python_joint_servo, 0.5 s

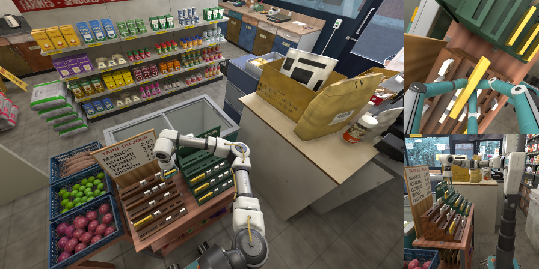R joints 83 39 -76 95 -99 97 55, 541 -114 282, 9 1 -100, -100 0 -9, 9, tips 0 -13 200, 8 6 200, -7 6 200. Torso joints 464. Base. Camera 47 -47 1186, 56 -33 -76, -51 -86 0
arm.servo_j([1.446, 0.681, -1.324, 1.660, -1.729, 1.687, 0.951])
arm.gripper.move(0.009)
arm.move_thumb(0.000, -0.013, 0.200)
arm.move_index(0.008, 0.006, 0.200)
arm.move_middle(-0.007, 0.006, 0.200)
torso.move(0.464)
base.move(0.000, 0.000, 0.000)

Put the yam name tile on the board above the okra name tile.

arm.servo_j([1.388, 0.949, -1.305, 1.651, -1.712, 1.644, 0.679])
arm.gripper.move(0.000)
arm.move_thumb(0.000, 0.005, 0.194)
arm.move_index(-0.005, -0.006, 0.194)
arm.move_middle(0.006, -0.006, 0.193)
